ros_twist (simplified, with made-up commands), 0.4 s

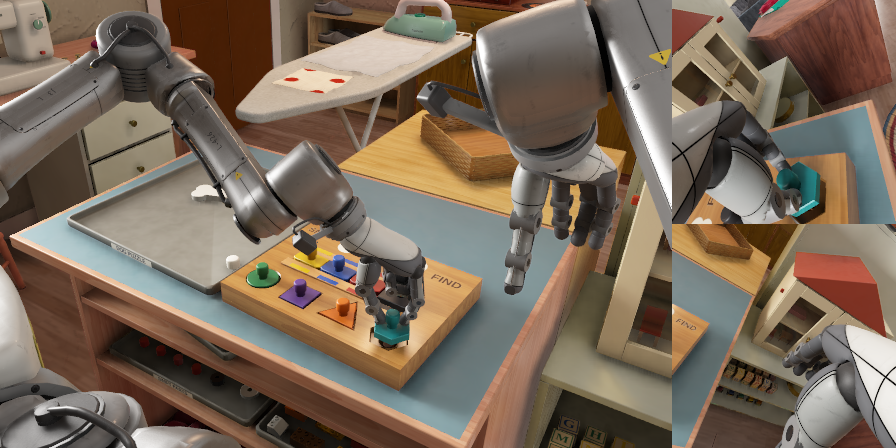R 528 -322 291, 0 0 -100, 100 0 0, 104, tips 9 -10 133, 25 112 135, 7 113 135, -11 113 131. L 559 -119 78, 3 -4 -100, -65 76 -5, 6, tips 16 -35 134, 17 -67 135, 7 -48 71, -11 -46 63. Camera 33 -536 611, 61 61 -50, 71 -70 1

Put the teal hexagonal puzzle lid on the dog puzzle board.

right_twist: {linear: {x: 0.000, y: 0.000, z: 0.000}, angular: {x: 0.00, y: 0.00, z: 0.00}}
right_gripper: {position: 0.104}
right_thumb: {thumb_x: 0.000, thumb_y: 0.000, thumb_z: 0.000}
right_index: {index_x: 0.000, index_y: 0.000, index_z: 0.000}
right_middle: {middle_x: 0.000, middle_y: 0.000, middle_z: 0.000}
right_ring: {ring_x: 0.000, ring_y: 0.000, ring_z: 0.000}
left_twist: {linear: {x: -0.001, y: 0.005, z: -0.035}, angular: {x: 0.00, y: 0.00, z: 0.00}}
left_gripper: {position: 0.003}
left_thumb: {thumb_x: 0.000, thumb_y: 0.005, thumb_z: 0.003}
left_index: {index_x: 0.001, index_y: -0.004, index_z: 0.002}
left_middle: {middle_x: 0.000, middle_y: 0.000, middle_z: 0.000}
left_ring: {ring_x: 0.000, ring_y: 0.003, ring_z: 0.003}
